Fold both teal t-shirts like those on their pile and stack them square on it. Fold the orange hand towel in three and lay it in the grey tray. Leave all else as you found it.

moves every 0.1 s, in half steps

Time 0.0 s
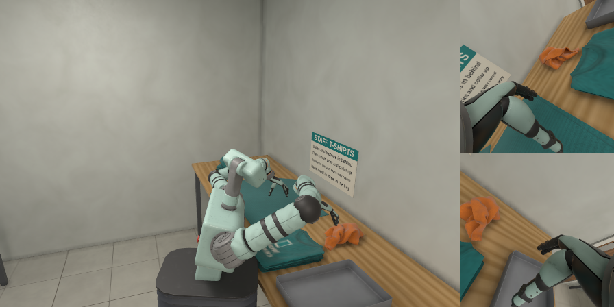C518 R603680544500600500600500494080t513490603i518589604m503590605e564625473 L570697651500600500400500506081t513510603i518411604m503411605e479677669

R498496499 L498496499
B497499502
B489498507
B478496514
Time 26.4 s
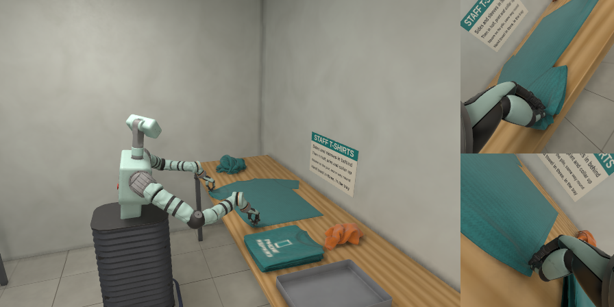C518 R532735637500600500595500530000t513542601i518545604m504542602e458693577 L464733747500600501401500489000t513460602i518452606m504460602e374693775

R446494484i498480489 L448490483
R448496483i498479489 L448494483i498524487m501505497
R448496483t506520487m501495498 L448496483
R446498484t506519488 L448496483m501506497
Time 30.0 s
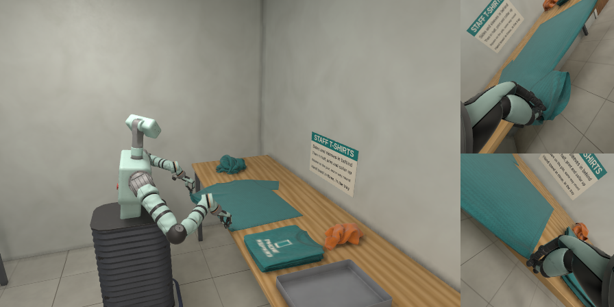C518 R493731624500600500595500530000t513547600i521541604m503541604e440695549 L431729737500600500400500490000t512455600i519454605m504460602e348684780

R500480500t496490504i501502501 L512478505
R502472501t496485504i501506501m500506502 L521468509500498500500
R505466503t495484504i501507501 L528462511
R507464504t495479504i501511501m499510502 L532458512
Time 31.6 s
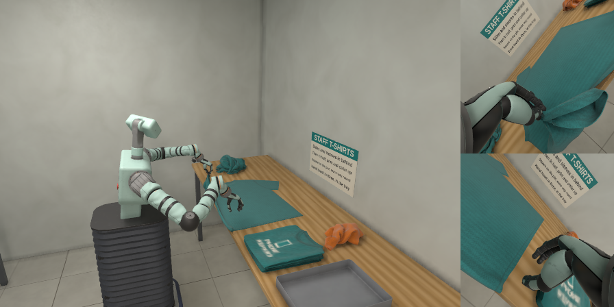C518 R507709631500600500595500530034t512516604i518563605m503563605e454684558 L463702750500600499401500485000t512455600i519454605m504460603e375674782

R527484513t501498500i499502500m500502500 L544480517502498499500
R527486513t500493500i500507500m500507500 L544482517e542510486
R524486512t500498500i500502500m500502500 L544486515499498498500
R519490509t500493500i500506500m500506500 L534490511
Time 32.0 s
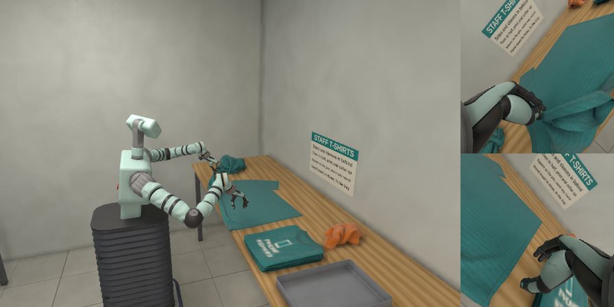C518 R514706634499600500595501530044t512511604i518568605m503568605e457683563 L473700753499600499401499484000t512455600i519454605m504460603e384675780

R512492505 L521492507
Rt500496500 L507494502
R498496501
L498496499
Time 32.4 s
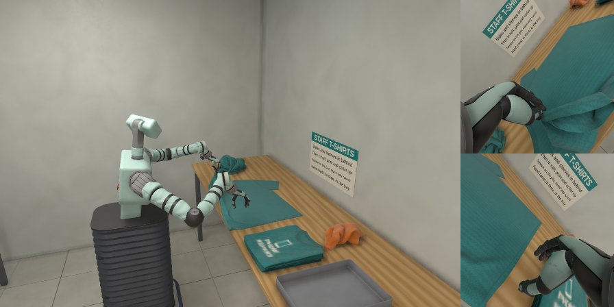C518 R515706635500600500595500530052t512507604i518572605m503572605e458683564 L475699754500600500401500484000t512455600i519454605m504460603e386676779

hold
hold
hold
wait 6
R491506496499500498500t500501500i500499500m500499500
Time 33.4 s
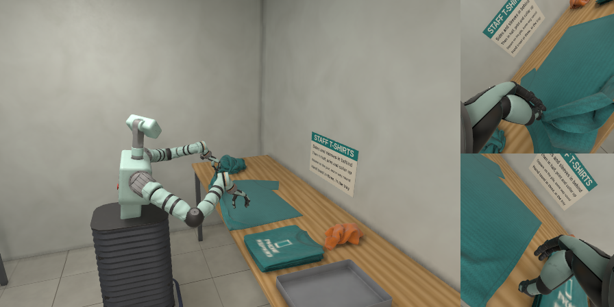C518 R515706635500600500595500530052t512507604i518572605m503572605e458683564 L475699754500600500401500484000t512455600i519454605m504460603e386676779

R482516495501500496500t500502500i500498500m500498500
R476528494502500493500t500506500
R471540493502500493500t500502500i500498500m500498500
R471546493502500493500t500505500i500498500
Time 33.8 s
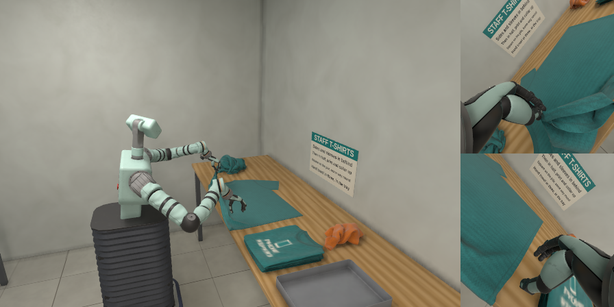C518 R509714633505600501595495530047t513510604i517570605m503570606e454688560 L475699754500600500401500484000t512455600i519454605m504460603e386676779

R474546495502500493500t501508500i500494500m500497500
R476546494502500493500t500502500i500499500m500499500
R478550496503500495500t500499500
R482552497501500496500t500496500i500501500m500499500
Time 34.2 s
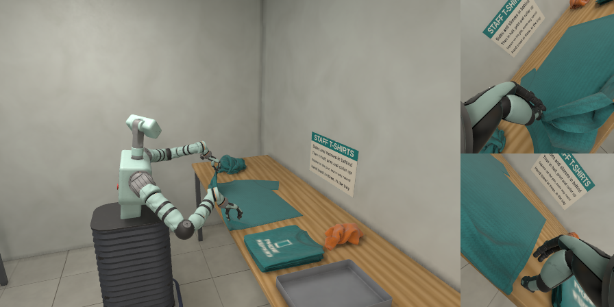C518 R505726633509600503595490530042t513513604i518568605m503568606e448695557 L475699754500600500401500484000t512455600i519454605m504460603e386676779

R487550497500500494500t500498500
R489550497i500499500
R491550498501500496500
R493538498
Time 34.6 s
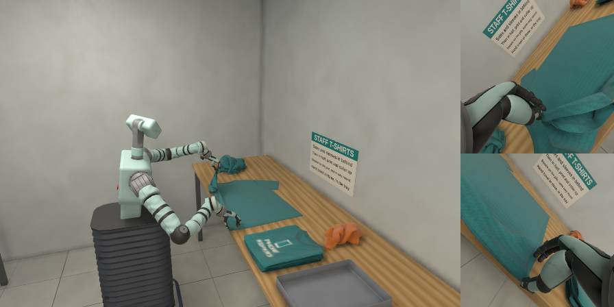C518 R503737632513599503594487530042t513512604i517567605m503567606e442701557 L475699754500600500401500484000t512455600i519454605m504460603e386676779

R496524499501500498500
hold
R498500499
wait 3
R500498500
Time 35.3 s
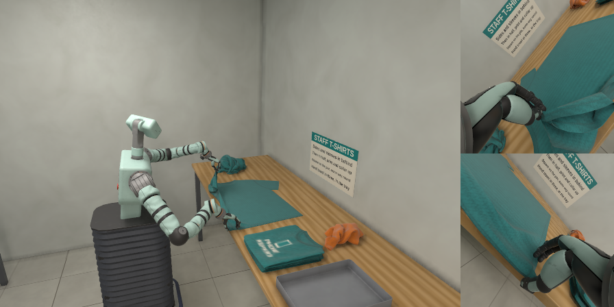C518 R503739632514599504594486530042t513512604i517567605m503567606e441702557 L475699754500600500401500484000t512455600i519454605m504460603e386676779

R500500500
hold
R498498499
R498500499
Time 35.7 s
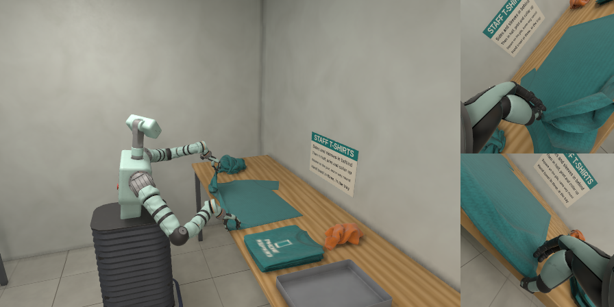C518 R503740632514599504594486530042t513512604i517567605m503567606e441703557 L475699754500600500401500484000t512455600i519454605m504460603e386676779

Rt500502500i500498500m500497500
R498498499t500508499i500495499m500497499
R496500499t501515498i500490499m500494499
R495500497t501521495i500486497m500492498
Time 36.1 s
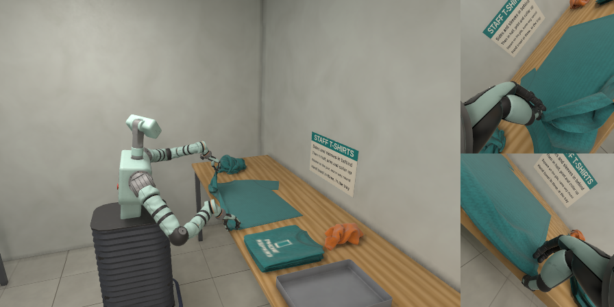C518 R503740632514599504594486530032t513519604i517563605m503565605e440703557 L475699754500600500401500484000t512455600i519454605m504460603e386676779

R495500497t501517496i500488498m500492499
R495500497t501513497i500490498m500493499
R495500497i500493499m500494500
R496500499i500494499m500495500
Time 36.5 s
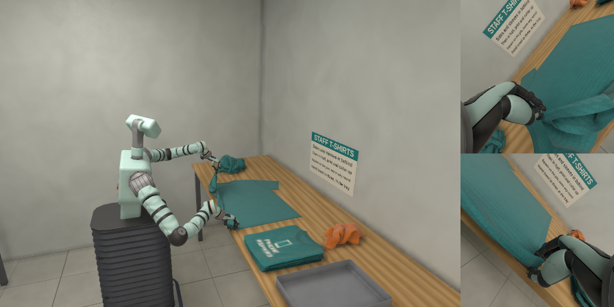C518 R502740632514599504594486530010t514531602i518551603m503556603e440703556 L475699754500600500401500484000t512455600i519454605m504460603e386676779

R496502499t500508498i500495499m500496500
Rt500504499i500498500
R495502497t500499501i500501501m500500501
Rt500497501m500500501
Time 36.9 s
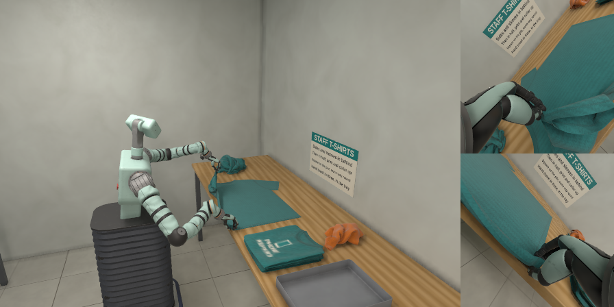C518 R501740632514599504594485530005t514533602i518550603m503553603e439703556 L475699754500600500401500484000t512455600i519454605m504460603e386676779

R495502497t500498501
R493502496t500501500i500499500m500499500
Rt500503500i500498500m500498500
R493502498t500504499
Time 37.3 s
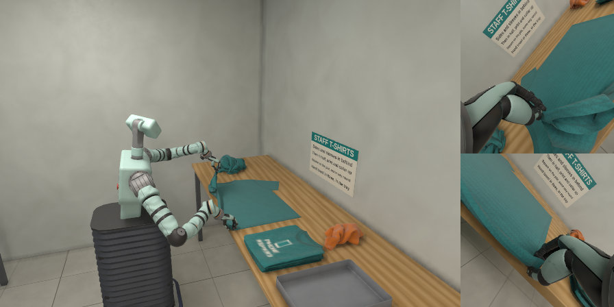C518 R501740631514599504594485530006t514532602i518550604m503553604e439703555 L475699754500600500401500484000t512455600i519454605m504460603e386676779

R493502498t500504499i500496499m500497500
R493504498t500505498i500495499m500496500
R495502497t500506498i500494499
R493502496t500507497i499494498m501496499
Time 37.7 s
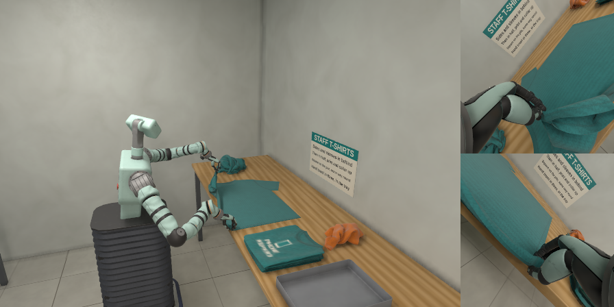C518 R500740631514599504594485530003t514534602i518549604m503551604e439703555 L475699754500600500401500484000t512455600i519454605m504460603e386676779

Rt501509497i499493498m501496499
Rt501510497m500496499
Rt501511496i500492497m500496499
Rt501512495i500490497m500495499
Rt501514494i500489496
Rm500495498
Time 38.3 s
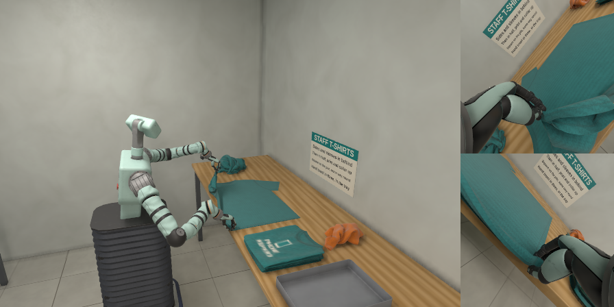C518 R499740631514599504594485530001t514534603i518548604m504549604e438703555 L475699754500600500401500484000t512455600i519454605m504460603e386676779

R500496500499500504500i499489496m500495498 L500496500
R504486501498500509500 L502498499
R511472503499500511500m500495498 L506498500
R516462504497500513500 L509498504
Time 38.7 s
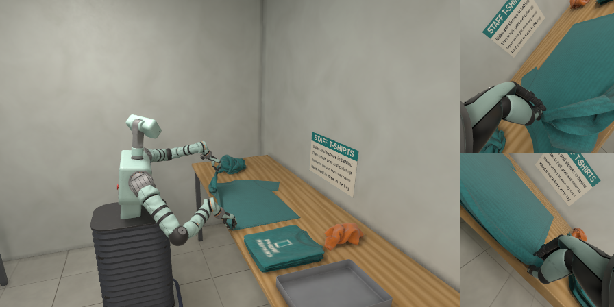C518 R501737631509600503595491530001t514534603i518547605m503548604e441701556 L476699754500600500401500484000t512455600i519454605m504460603e387676779

R520460505494500516500t501515493 L512500505502498499500
R524464506494500516500 L516504506
R529468508494500516500m501495498 L525506510
R532472510495500518500 L532508510500498500500
